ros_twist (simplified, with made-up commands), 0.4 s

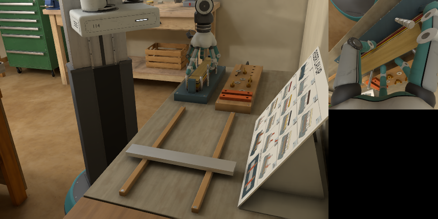R 273 355 51, 1 -1 -100, 72 69 0, 64, tips 0 -40 147, 107 -35 134, 24 33 147, -24 33 147, -105 -35 136. Camera 1382 -328 491, -82 37 -44, 43 90 -5

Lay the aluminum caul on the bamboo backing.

twist: {linear: {x: 0.001, y: -0.002, z: 0.039}, angular: {x: 0.00, y: 0.00, z: 0.00}}
gripper: {position: 0.064}
thumb: {thumb_x: 0.000, thumb_y: 0.000, thumb_z: 0.000}
index: {index_x: 0.003, index_y: -0.001, index_z: -0.002}
middle: {middle_x: 0.001, middle_y: -0.003, middle_z: -0.001}
ring: {ring_x: 0.000, ring_y: 0.000, ring_z: 0.000}
little: {little_x: -0.006, little_y: -0.002, little_z: -0.007}
